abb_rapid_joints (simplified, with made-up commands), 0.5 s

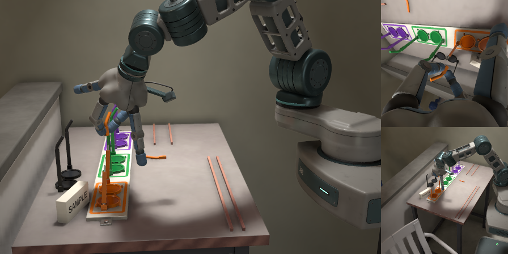R joints 65 -91 28 92 45 44 -48, 596 -138 151, 31 -42 -85, 80 59 0, 5, tips 0 -12 158, 119 0 142, 0 13 158, -120 0 142. Torso joints 546. Base. Camera 658 936 494, -22 -93 -31, -97 23 0
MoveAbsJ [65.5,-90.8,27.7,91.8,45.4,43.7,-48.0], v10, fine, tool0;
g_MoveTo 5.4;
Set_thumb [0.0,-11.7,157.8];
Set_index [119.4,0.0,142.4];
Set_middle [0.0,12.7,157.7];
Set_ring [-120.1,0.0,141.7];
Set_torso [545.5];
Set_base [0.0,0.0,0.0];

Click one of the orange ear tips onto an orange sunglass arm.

MoveAbsJ [65.3,-90.2,28.3,91.4,45.0,43.1,-48.2], v10, fine, tool0;
g_MoveTo 0.0;
Set_thumb [0.0,-10.2,156.3];
Set_index [119.6,0.0,142.0];
Set_middle [0.0,9.8,155.7];
Set_ring [-120.3,0.0,141.3];
Set_base [0.1,0.0,0.0];
